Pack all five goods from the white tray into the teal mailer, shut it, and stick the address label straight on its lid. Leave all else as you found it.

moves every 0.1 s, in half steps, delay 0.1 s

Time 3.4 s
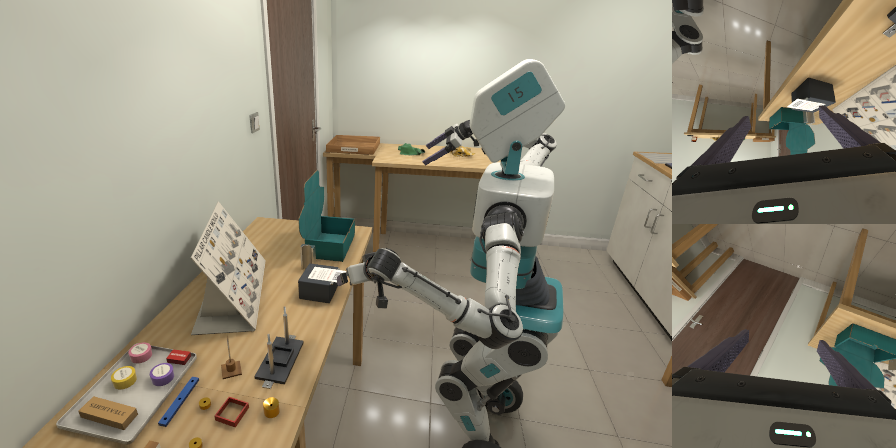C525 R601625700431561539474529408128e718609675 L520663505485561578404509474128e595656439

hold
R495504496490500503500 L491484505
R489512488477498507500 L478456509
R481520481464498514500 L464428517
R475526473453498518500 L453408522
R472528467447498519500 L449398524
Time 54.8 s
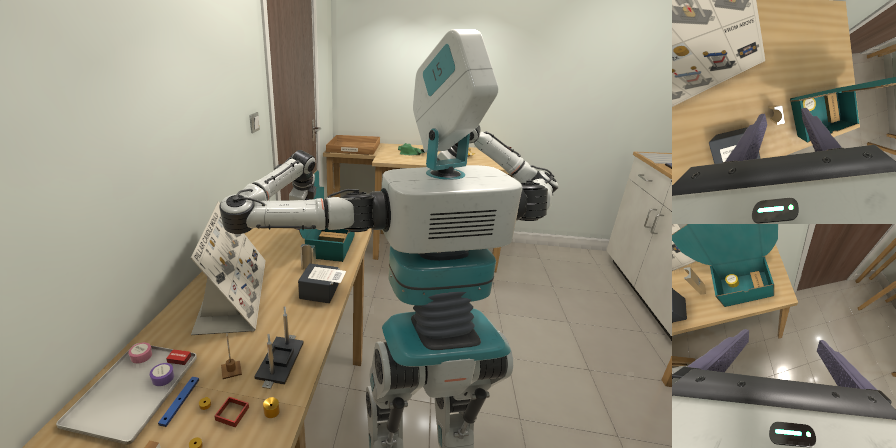C525 R586633624455582535561500579128e675619578 L467650578490591540527464589065e438606491

L409454419505494504500e540482378
L405458421501492506500
L401458423496494509500
L400458424495492512500
L398458424493492513500
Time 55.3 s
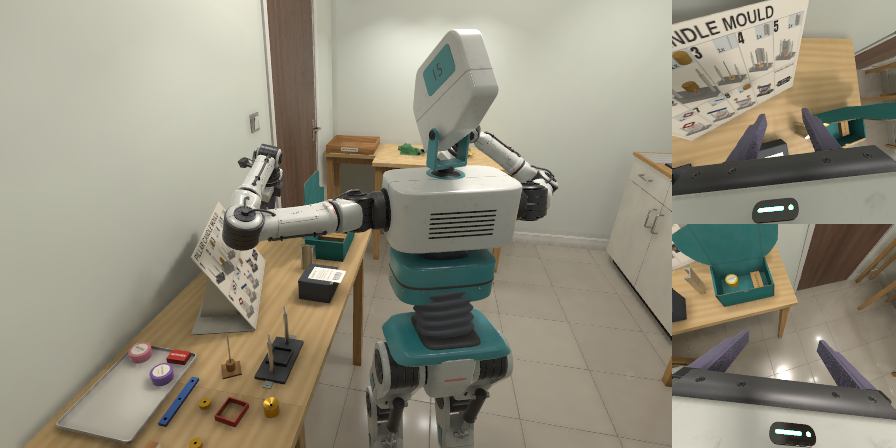C525 R586633624455582535561500579128e675619578 L441637556483590541525463590065e449600458

L396460425490492512500e519498472
L393466425488490511500e512494485
L392474423484490513503e510490488
L392490423484492513500e509490491
L394508422483492511500e507494492
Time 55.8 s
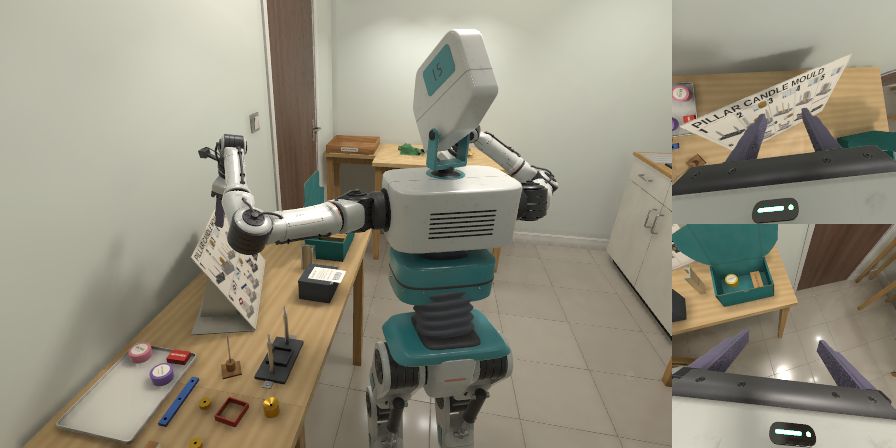C525 R586633624455582535561500579128e675619578 L412628534471591530521475595065e455598450

L401534421484492508500e509492491
L408556422485492506500e510498488
L417570422488492506500
L426580423488494506500
L435586423488496506500
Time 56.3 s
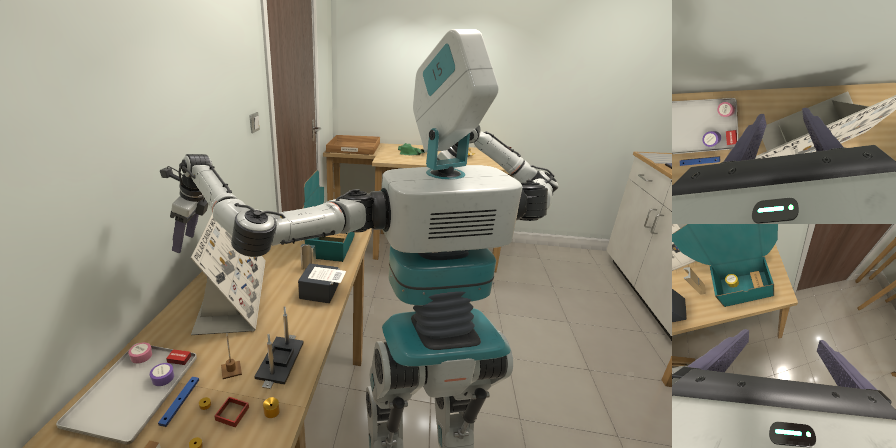C525 R586633624455582535561500579128e675619578 L386641512464592516515489598068e457597446

L442590422490496507500
L447592419493498508500
L451590419494500510500
L459588416495500512500
L464586413496502513500e525538474
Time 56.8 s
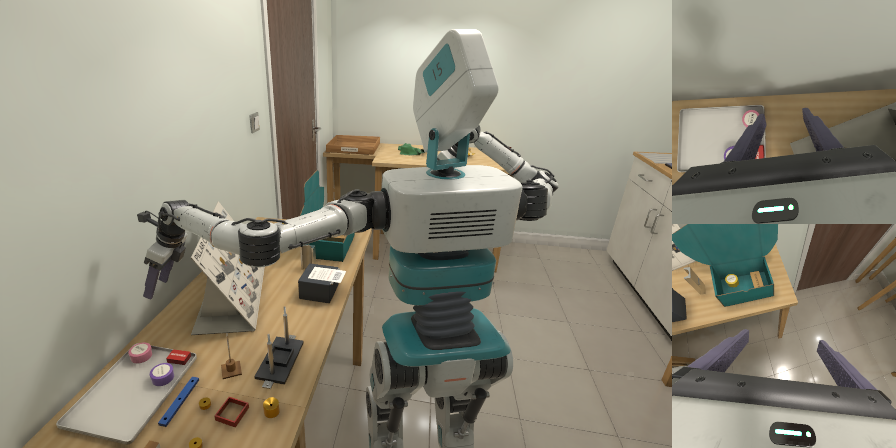C525 R586633624455582535561500579128e675619578 L371666489458590509514497599068e461602442

L473582413498504517500
L483574419500504518500
L492554437502504517500
L498536456502504512500
L500518478501502506500
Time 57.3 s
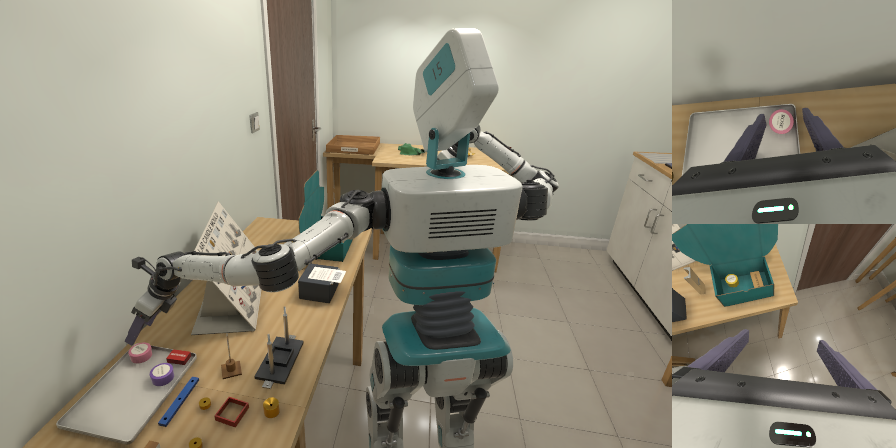C525 R586633624455582535561500579128e675619578 L366685468445583510518500598068e470612434

hold
L500500500
hold
L500502500
L494516501
L488532504
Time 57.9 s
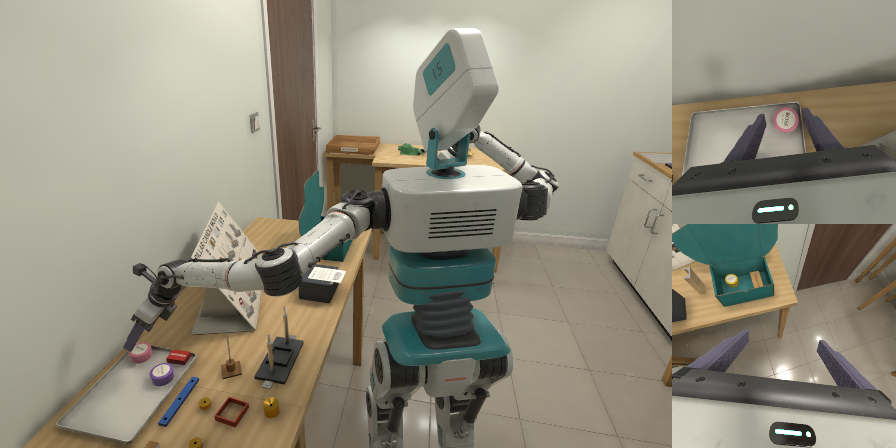C525 R586633624455582535561500579128e675619578 L366687466444582511518500598068e472614433

L490540503
L495540503
L498534501
L500528500
L500516500
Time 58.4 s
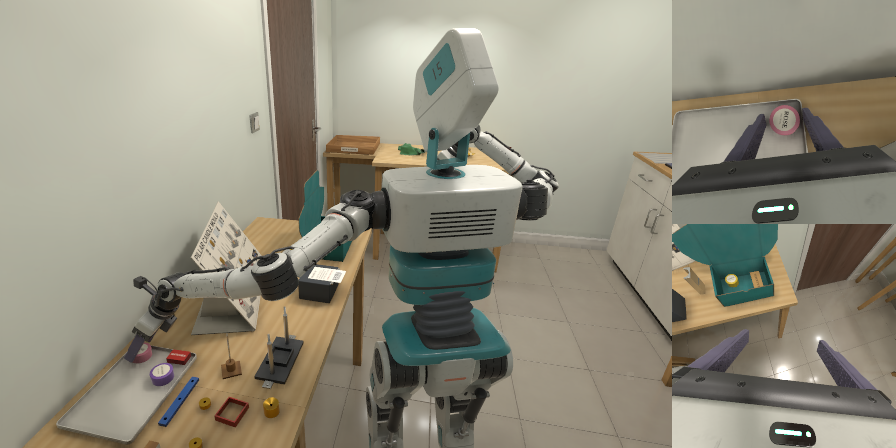C525 R586633624455582535561500579128e675619578 L364697467444582511518500598068e469619436

hold
hold
L500498500500500500479
hold
hold
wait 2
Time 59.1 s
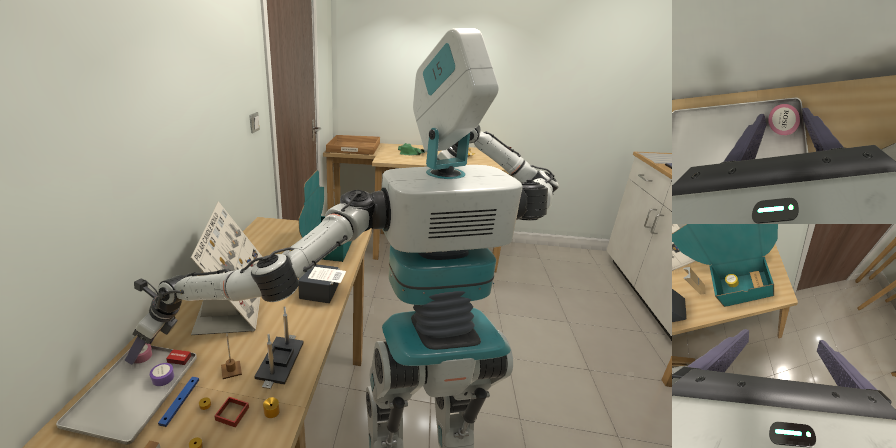C525 R586633624455582535561500579128e675619578 L364698467444582511518500598068e469620436

hold
L500496500
L500472500500500500492
L500446500
L502440499
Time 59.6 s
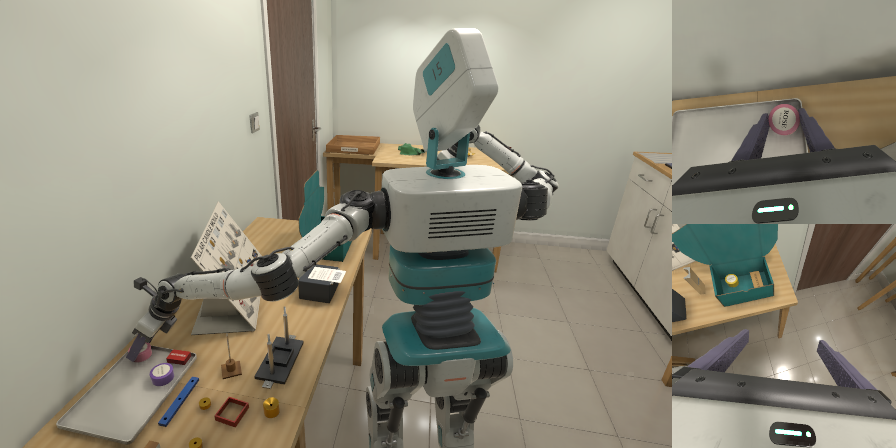C525 R586633624455582535561500579128e675619578 L364696467444582511518500598055e469618436

L500450500
L498472501e503494496
Le504504498
L500498500
hold
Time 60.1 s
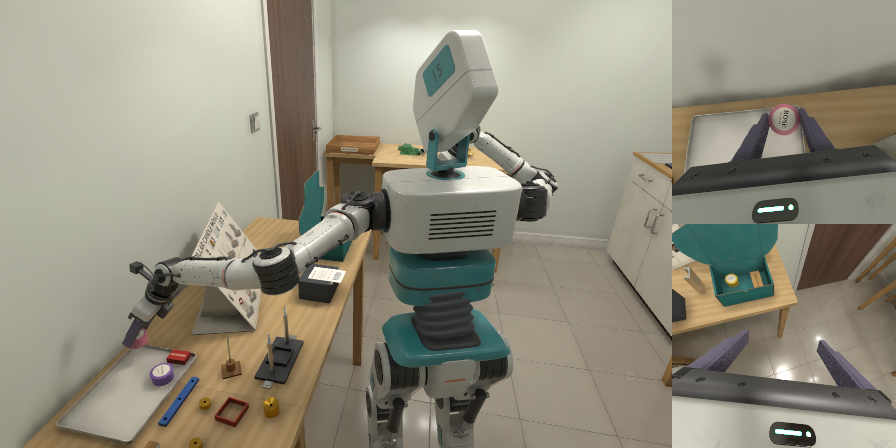C525 R586633624455582535561500579128e675619578 L364685467444582511518500598055e470614434

hold
hold
L503478523499502498500
L507454548498504496500
L514434571497508495500
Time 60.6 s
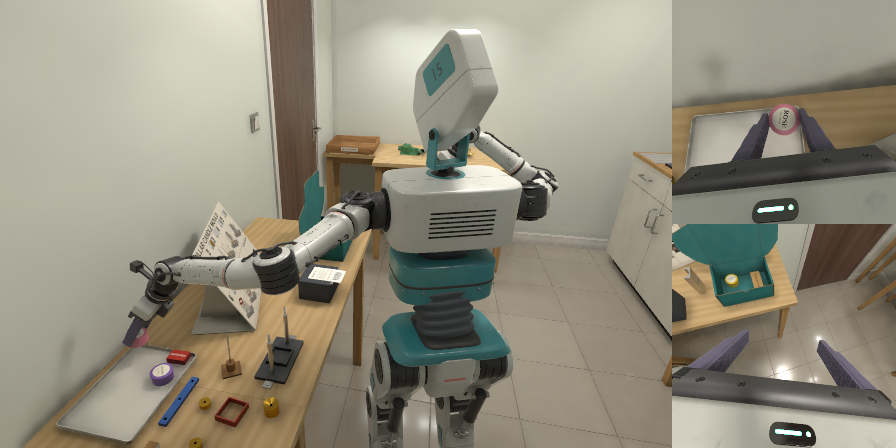C525 R586633624455582535561500579128e675619578 L364683469444582511519500598055e470613434

L518420583497510495500
L524412589498510496500
L528408589498512496500
L536406587501514497500e485476515
L542406582502514499500
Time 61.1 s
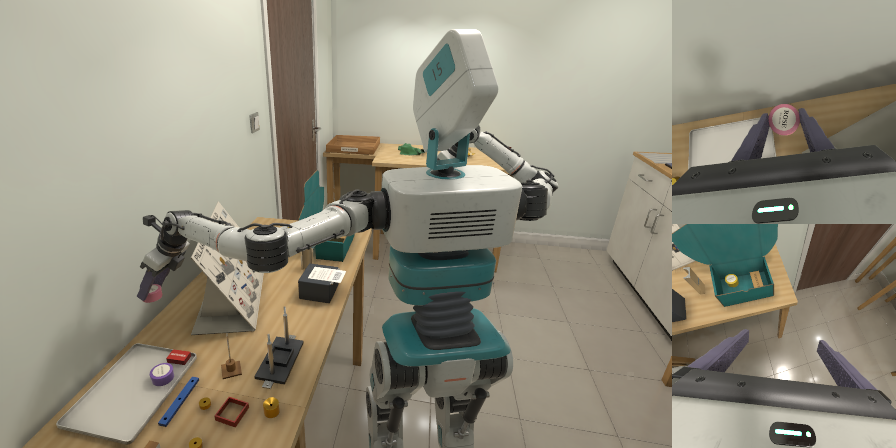C525 R586633624455582535561500579128e675619578 L370661491449585513528502596055e465602438

L551406577504516503500
L561408574505518504500
L569412572507520505500
L575420571509522504500
L587434572509522504500
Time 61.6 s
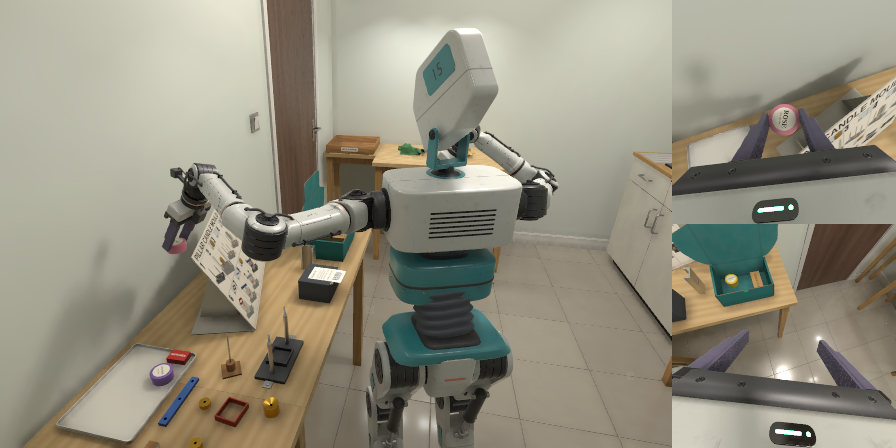C525 R586633624455582535561500579128e675619578 L385635513450583524543500590055e465596439

L596454577509524504500e500508500
L602484580507524501500
L603512582505522497500
L600538581504518495500
L595556579503514492500
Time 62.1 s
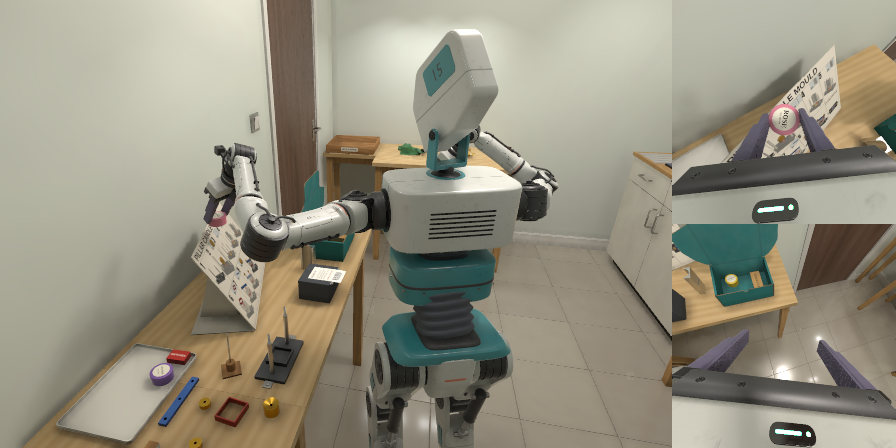C525 R586633624455582535561500579128e675619578 L412626534454580539561496579055e464597440

L592562578500512491500e460500541
L591564577497508490500e447502559
L590564575496504488500
L592560574494500488500
L596554572492498488500
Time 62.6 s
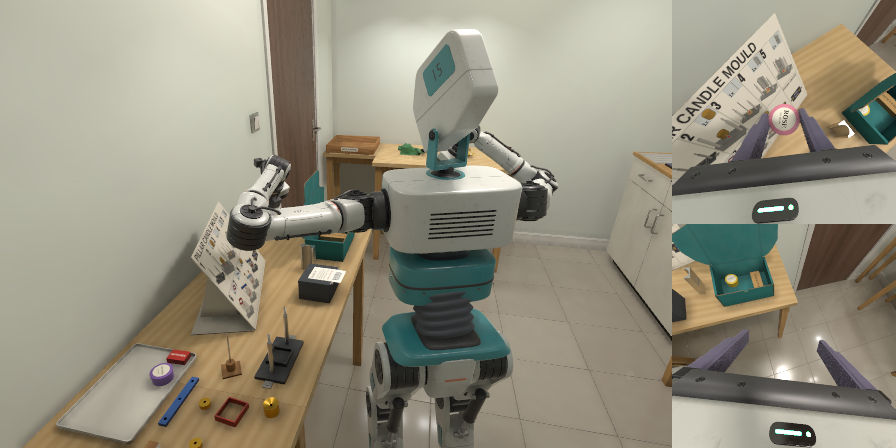C525 R586633624455582535561500579128e675619578 L438643556464583542567492574055e452596454

L598552571493494490500
L601548569494492492500
L602544571495490494500
L597540578496488497500e504572687
L587540586497486499500e531564678
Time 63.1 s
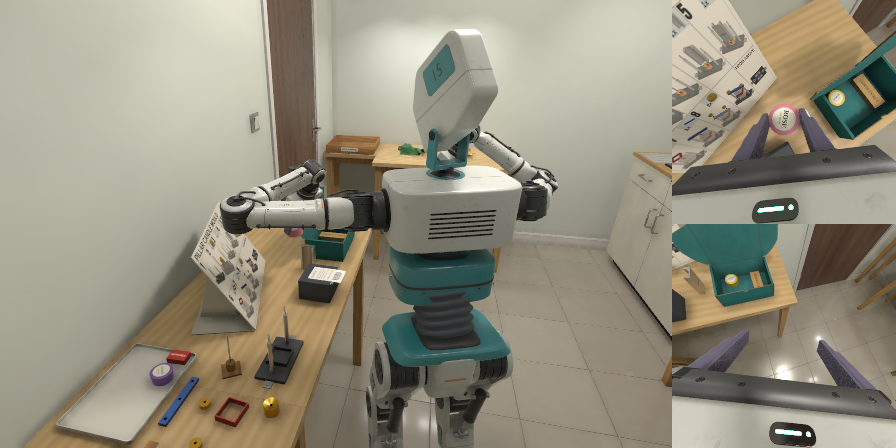C525 R586633624455582535561500579128e675619578 L465657575469589533561492579055e438609497

L575536596501484502500e551552660
L564536606502482504500e563526643
L552534613501478506500e569494629
L543530617502476508500e579478619
L536524614502474512500e589476607
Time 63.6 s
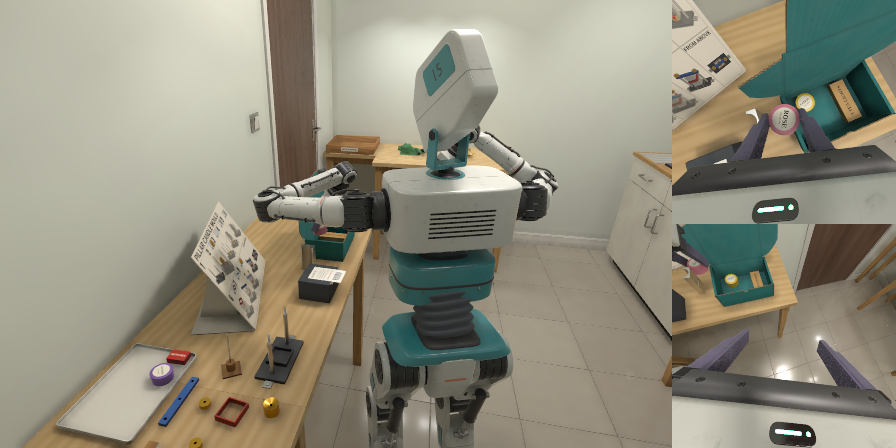C525 R586633624455582535561500579128e675619578 L485668603460588525546495589055e452618540

L532518605503472514500e602482598
L527512583502476512500e595492575
L520506557501484511500e576494551
L508502529501492506500e539498523
hold
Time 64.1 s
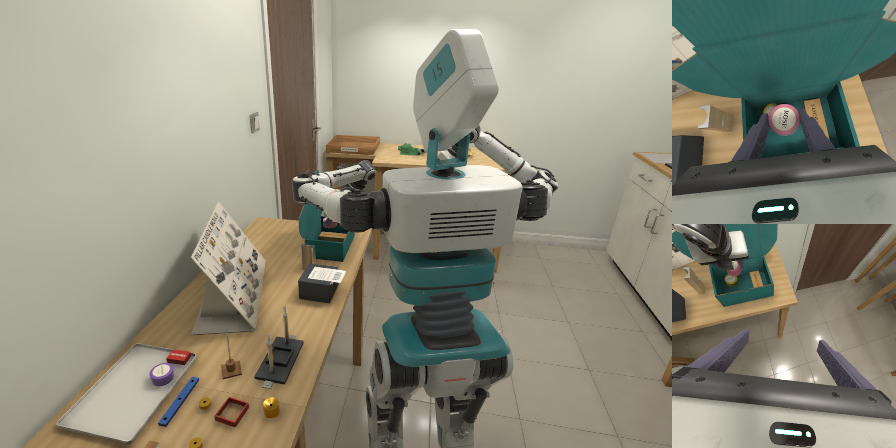C525 R586633624455582535561500579128e675619578 L493672627445582513523500597055e478614564

hold
hold
L500524500
L500550500
L500566500
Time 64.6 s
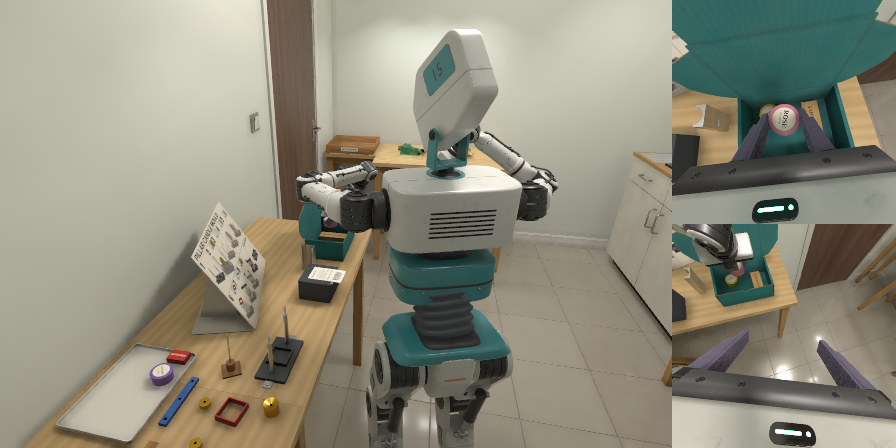C525 R586633624455582535561500579128e675619578 L493674629444582513523500597054e479616565

L500572500
L502572499
L503564501e511526499
L500550500e510518502
L500536500500500500510e506514499
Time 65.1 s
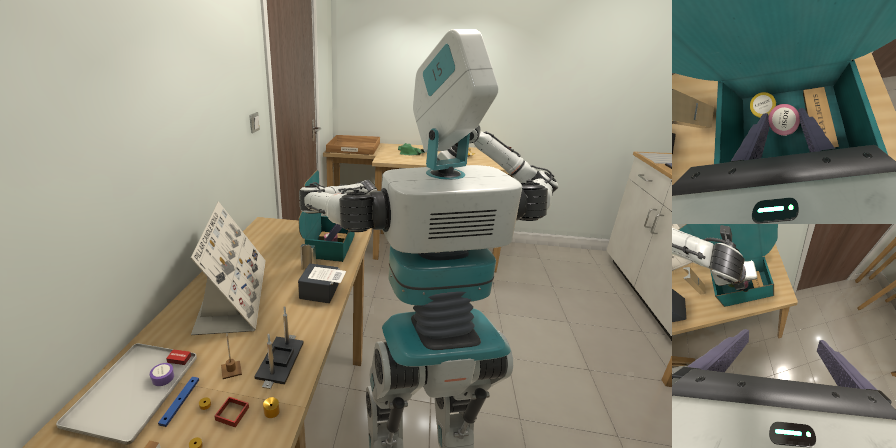C525 R586633624455582535561500579128e675619578 L493693629444582513522500597054e482625564

L500520500500500500508
hold
hold
hold
hold
